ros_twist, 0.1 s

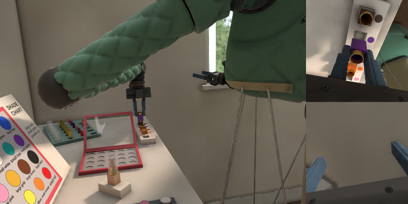R 510 -449 1004, 99 -2 17, -2 -100 1, 110. L 597 13 869, -10 10 -99, -70 -72 0, 24. Base. Camera -110 883 1155, 57 -79 -20, -82 -58 -5

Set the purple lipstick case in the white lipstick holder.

right_twist: {linear: {x: 0.000, y: 0.000, z: 0.000}, angular: {x: 0.00, y: 0.00, z: 0.00}}
right_gripper: {position: 0.110}
left_twist: {linear: {x: -0.002, y: 0.001, z: -0.009}, angular: {x: 0.00, y: 0.00, z: 0.00}}
left_gripper: {position: 0.018}
cmd_vel: {linear: {x: 0.000, y: 0.000}, angular: {z: 0.00}}
